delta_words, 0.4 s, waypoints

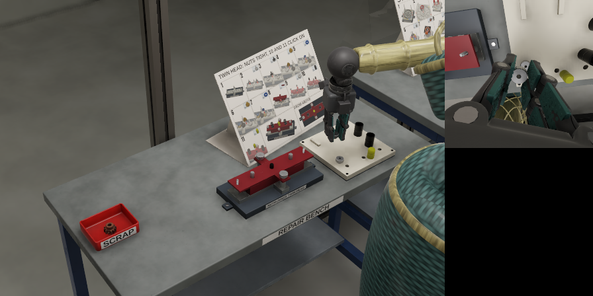R 329 1084 1510, 1 100 0, 98 -1 21, 20. Base. Camera 1211, 0 60 80, 100 0 0

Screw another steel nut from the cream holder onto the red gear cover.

R left 65 down 2 near 20 tipnear 1 ccw 50 close 20 B500500500
